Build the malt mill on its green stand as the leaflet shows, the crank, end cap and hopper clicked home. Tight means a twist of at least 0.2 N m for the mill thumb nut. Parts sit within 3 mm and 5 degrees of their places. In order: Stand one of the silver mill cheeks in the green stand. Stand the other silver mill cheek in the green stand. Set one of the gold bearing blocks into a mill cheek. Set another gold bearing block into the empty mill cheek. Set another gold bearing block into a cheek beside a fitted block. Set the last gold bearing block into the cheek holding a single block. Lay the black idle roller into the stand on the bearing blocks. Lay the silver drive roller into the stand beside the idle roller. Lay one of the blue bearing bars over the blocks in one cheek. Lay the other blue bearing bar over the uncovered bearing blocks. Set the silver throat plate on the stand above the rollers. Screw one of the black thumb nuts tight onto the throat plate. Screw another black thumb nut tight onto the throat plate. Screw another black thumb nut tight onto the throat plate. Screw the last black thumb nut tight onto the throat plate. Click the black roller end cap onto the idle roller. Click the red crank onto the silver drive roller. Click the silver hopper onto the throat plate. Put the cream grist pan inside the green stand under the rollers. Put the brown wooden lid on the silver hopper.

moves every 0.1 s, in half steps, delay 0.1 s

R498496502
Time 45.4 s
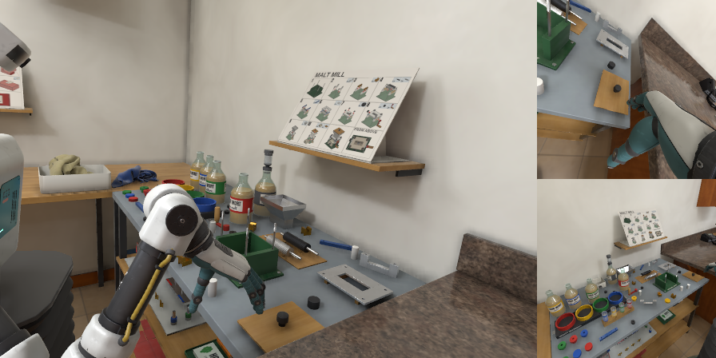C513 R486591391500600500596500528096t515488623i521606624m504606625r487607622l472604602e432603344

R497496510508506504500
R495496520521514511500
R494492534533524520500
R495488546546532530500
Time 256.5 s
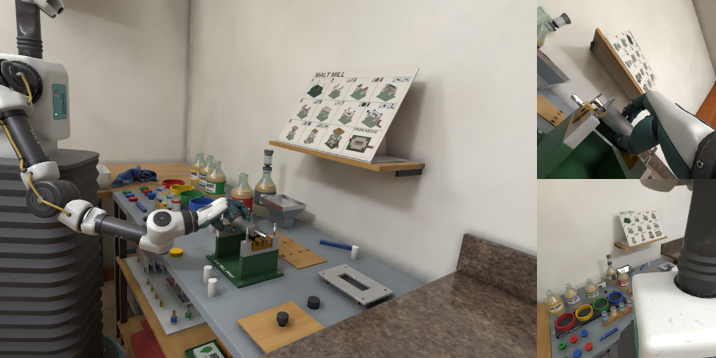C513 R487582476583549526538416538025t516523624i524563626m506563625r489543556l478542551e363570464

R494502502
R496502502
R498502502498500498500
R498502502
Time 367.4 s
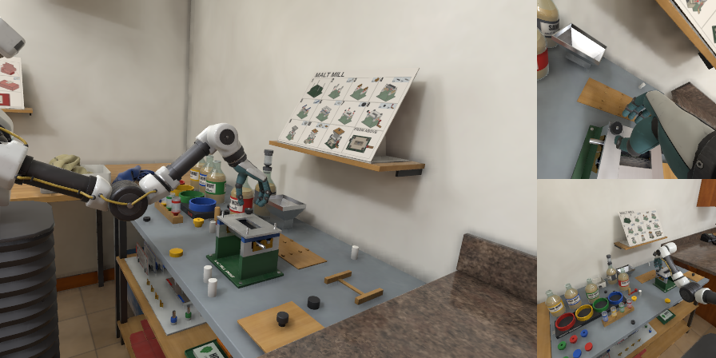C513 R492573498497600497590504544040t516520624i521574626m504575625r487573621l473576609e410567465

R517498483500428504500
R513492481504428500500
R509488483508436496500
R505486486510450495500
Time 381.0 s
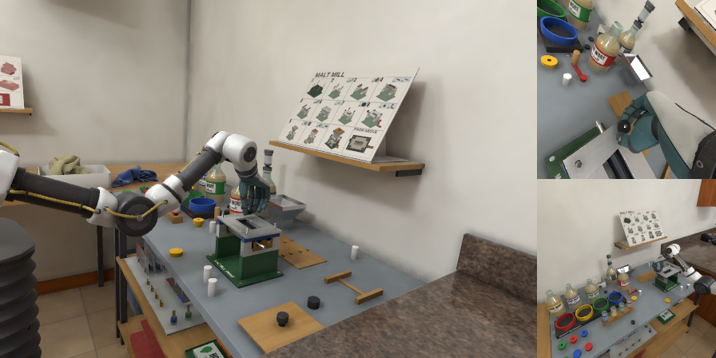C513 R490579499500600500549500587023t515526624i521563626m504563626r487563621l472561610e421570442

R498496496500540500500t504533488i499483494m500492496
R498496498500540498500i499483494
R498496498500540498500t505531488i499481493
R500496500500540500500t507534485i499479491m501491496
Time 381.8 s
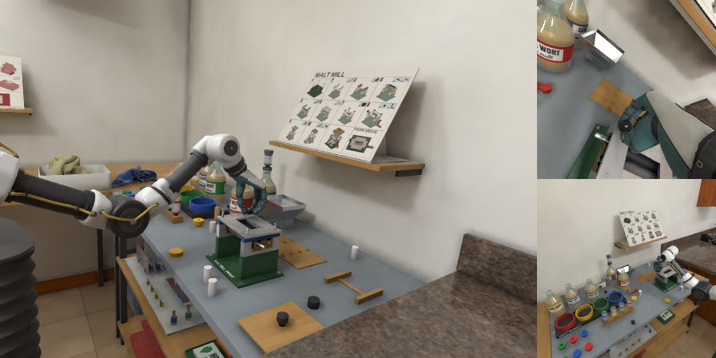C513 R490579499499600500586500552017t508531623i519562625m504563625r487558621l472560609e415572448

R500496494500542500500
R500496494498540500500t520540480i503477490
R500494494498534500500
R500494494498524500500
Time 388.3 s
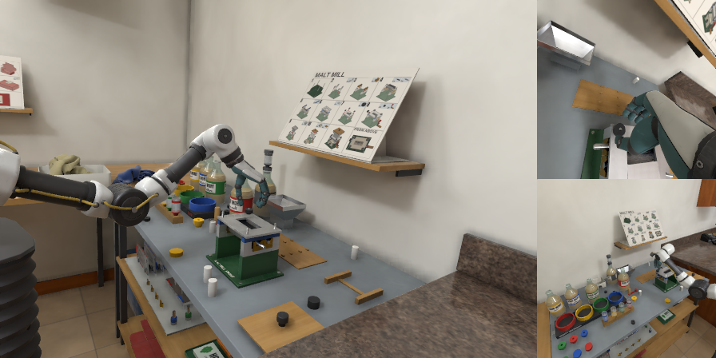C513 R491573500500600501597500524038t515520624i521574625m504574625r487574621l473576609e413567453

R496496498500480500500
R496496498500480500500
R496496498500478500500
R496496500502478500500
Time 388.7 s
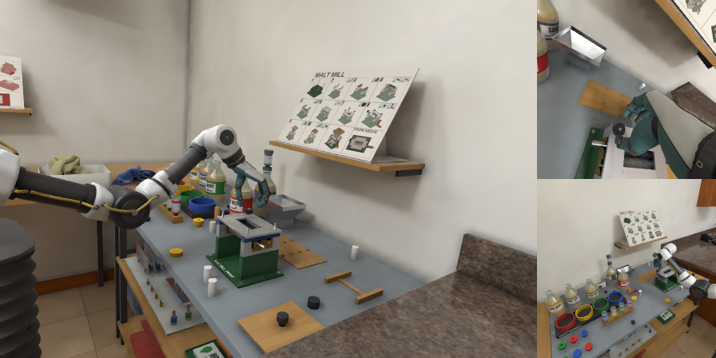C513 R491573500500600501593500538038t515520624i521574625m504574625r487574621l473576609e414569451

R496496500502478500500
R498496498500478500500
R498496498500478500500
R496496500500478500500
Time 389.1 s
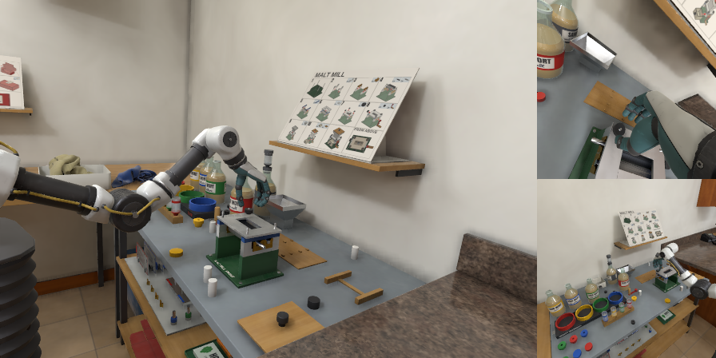C513 R491573499500600501586500552038t515520624i521574625m504574625r487574621l473576609e416569449

R496496500500478500500
R496496498500478500500
R496494498500480498500
R496496498500478498500
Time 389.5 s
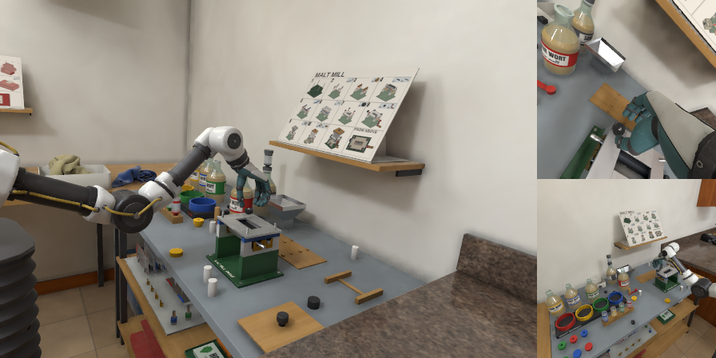C513 R491573499500600501577500564038t515520624i521574625m504574625r487574621l473576609e418569447

R496496500500478500500
R496496498500478500500
R496496498500478500500
R496496498500478500500
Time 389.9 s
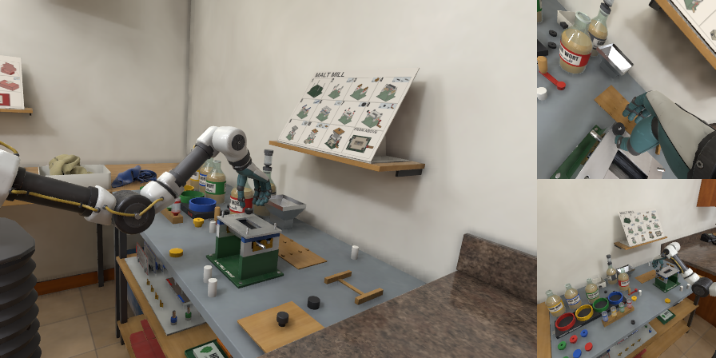C513 R491573499500600500567500574038t515520624i521574625m504574625r487574621l473576609e420568445

R496496500500478500500
R498496498500480500500
R496496498500480500500
R496496498500478500500
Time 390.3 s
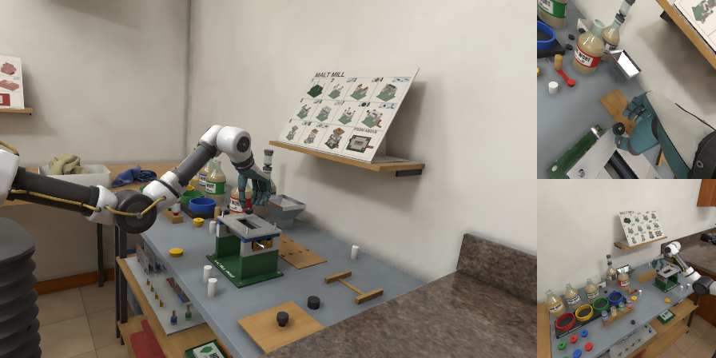C513 R490574499500600500557500582038t515520624i521574625m504574625r487574621l473576609e421567443

R496496500500478500500
R496496500500478500500
R496496500500478500500
R496496498500478500500
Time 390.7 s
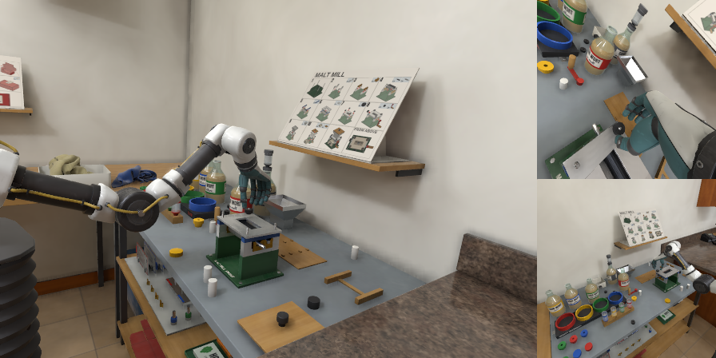C513 R490574499500600500544500590038t515520624i521574625m504574625r487574621l473576609e423565442

R496494498502478500500
R496494498502478500500
R496496498500480500500
R496496498500486500500
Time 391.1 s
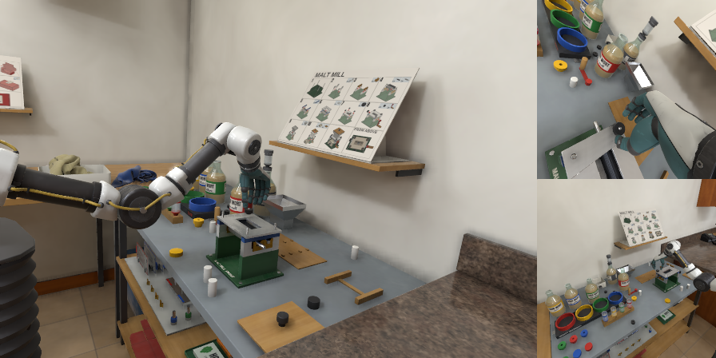C513 R490573499500600501530499595038t515520624i521574625m504574625r487574621l473576609e425563441

R496496500500492500500
hold
hold
hold
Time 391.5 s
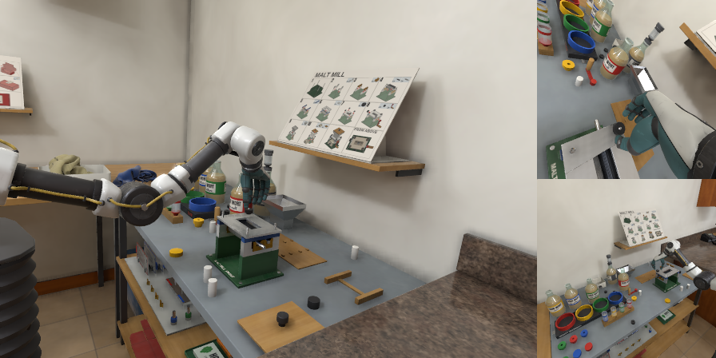C513 R490573499499600500523500597038t515520624i521574625m504574625r487574621l473576609e426561441

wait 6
R498496498
hold
hold
R496496498
hold
hold
R496506500500502500500
R496518500500502498500
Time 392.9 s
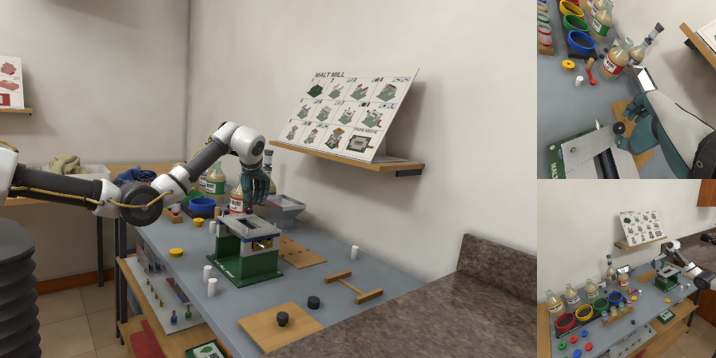C513 R490573499499600500523500597038t515520624i521574625m504574625r487574621l473576609e426562441

R496526500
R498524500
R498514498
hold
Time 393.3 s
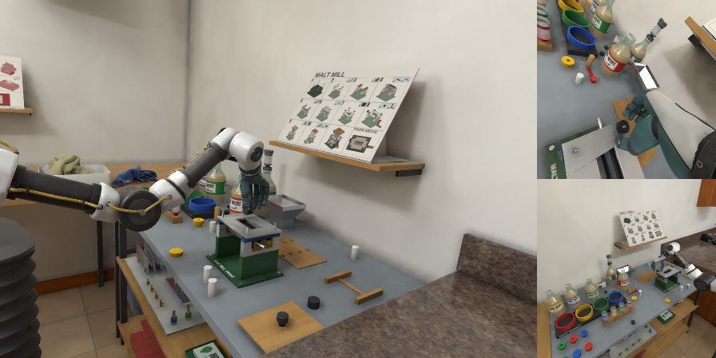C513 R490579499500600500524500597038t515520624i521574625m504574625r487574621l473576609e425565440

hold
R496496500
hold
R496496500500502500500t500505500i500496500m500495500r500495500l500495500
R496498500498502500500
R496498500498502500500t500505500l500495500
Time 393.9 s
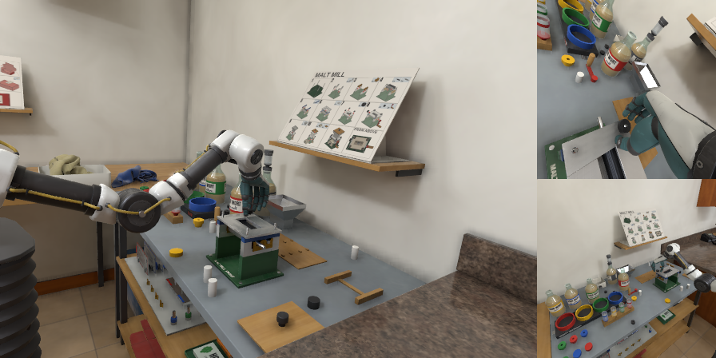C513 R490579499500600500525500597034t515523624i521572625m504571625r487571621l473573609e425565440

R498496502500502500500t500505500i500496500m500495500r500496500l500495500
R498496502500510500500t500505500r500496500l500495500
R498496500500522500500t500505500i500496500m500495500r500496500l500495500
R496498500500532498500t500500499i500496500m500495500r500496500l500495500
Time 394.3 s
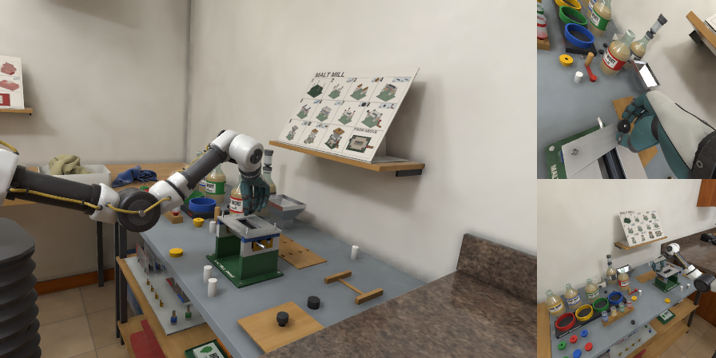C513 R490579499500600500527501596026t515526625i521568625m504566625r487567621l472568609e424565440

R496498500500538498500t500499499m500495500r500496500l500495500
R496498500500540500500i500496500m499500500r500496500l500495500
R496496500500540500500i500496500r500495500l500495500
R498496498500540500500i500496500r500496500l500495500
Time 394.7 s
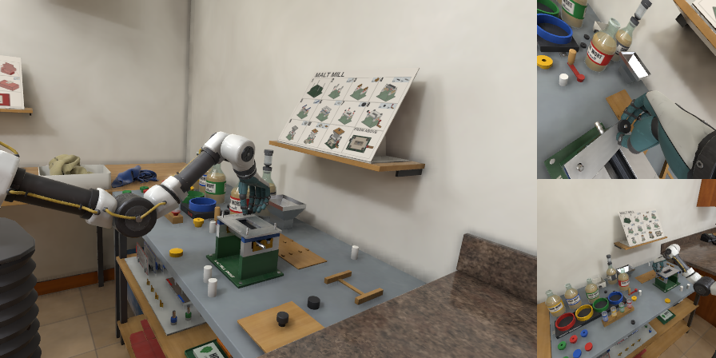C513 R490579499500600500552500585023t515526624i521563625m504564626r487561621l472561609e420570442

R498496498500542500500t501507499i500498499m501496499l500499500
R498496498500542500500t502518495i500492497m501493498l500501500
R498496498498540498500t503525492i499489495m501492497
R498496498498540498500t504527491i499486495m500491497
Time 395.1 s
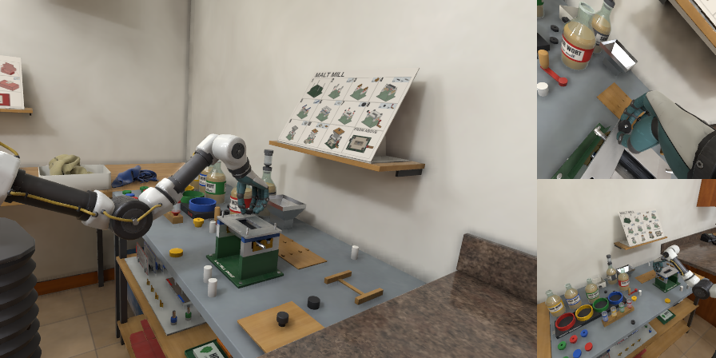C513 R490579499499600500572500570020t514528624i521563625m504563625r487558621l472559609e418572445

R500496498500540498500t506530488i499484494m500490496
R500496498500542500500t508533486i499482493m500488495
R500496498500542500500t510537482i499480492m501487494
R500496498500536500500t511538481i498480491m501486494
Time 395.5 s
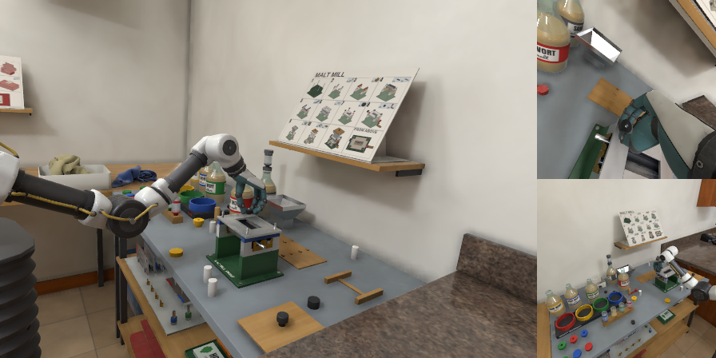C513 R490579499500600500588500548018t511530623i522562625m504563625r487558621l472560609e414572448

R500496496498526498500t511541480i497478491m501483493r500497500l500498500
R500496496498518500500t507538481m501482493
R502496492498516500500
R501496490500516500500
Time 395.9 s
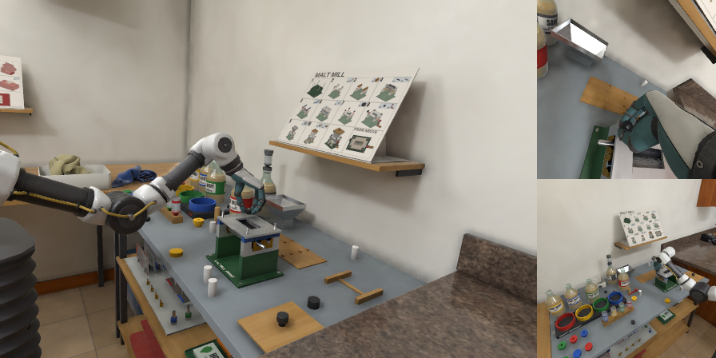C513 R490579501500600500595500530016t514531623i516560624m503564626r487555621l472558609e412571452

R501496488500516500500
R501496488498516500500
R498496496500496500500
R496496496500490500500
